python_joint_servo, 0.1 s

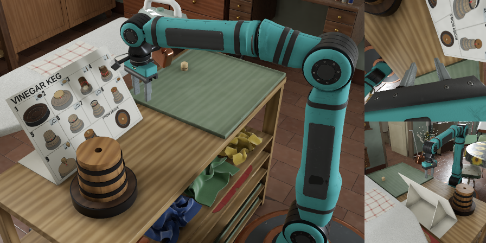R joints -13 0 97 0 83 111, 644 139 185, 0 0 -100, 99 -13 0, 46. Camera -172 965 938, 49 -63 -60, -79 -62 0
arm.servo_j([-0.234, 0.003, 1.692, 0.001, 1.443, 1.938])
arm.gripper.move(0.046)

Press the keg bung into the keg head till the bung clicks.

arm.servo_j([-0.103, 0.033, 1.695, -0.007, 1.408, 1.816])
